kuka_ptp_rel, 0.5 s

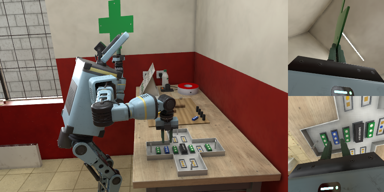R joints 112 115 -90 115 -90 90 -66, 248 -598 69, 0 -1 -100, 91 -41 0, 28. L joints 53 -11 25 137 -58 24 132, 344 343 478, 7 3 100, -87 -49 7, 4. Torso joints 441. Base. Camera -249 -1416 635, 40 86 -32, 90 -43 -5

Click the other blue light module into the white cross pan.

R: PTP_REL {A1 -1.65, A2 -13.56, A3 6.34, A4 -1.89, A5 2.00, A6 4.13, A7 21.33}
R: GRIP(30.7)
L: PTP_REL {A1 -0.02, A2 0.03, A3 -0.01, A4 0.05, A5 -0.01, A6 -0.05, A7 0.04}
L: GRIP(0.4)
